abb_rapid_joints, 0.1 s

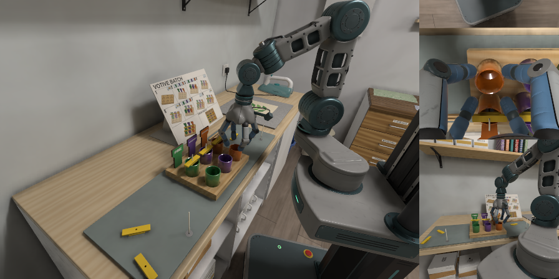R joints 68 -81 -3 132 0 50 -13, 386 -95 115, 1 0 -100, 90 43 1, 59, tips 0 -39 158, 39 0 157, 0 39 157, -39 0 158. Torso joints 572. Camera 357 580 520, 17 -84 -52, -97 -23 5
MoveAbsJ [68.2,-81.0,-3.1,131.9,0.2,50.5,-12.8], vmax, fine, tool0;
g_MoveTo 58.7;
Set_thumb [0.0,-38.8,157.5];
Set_index [38.7,0.0,157.2];
Set_middle [0.0,39.0,157.3];
Set_ring [-39.2,0.0,157.6];
Set_torso [572.1];

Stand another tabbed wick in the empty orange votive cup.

MoveAbsJ [68.6,-80.8,-3.4,131.8,0.1,50.9,-13.4], vmax, fine, tool0;
g_MoveTo 55.4;
Set_thumb [0.0,-33.0,157.4];
Set_index [33.3,0.0,157.2];
Set_middle [0.0,33.5,157.3];
Set_ring [-33.2,0.0,157.6];
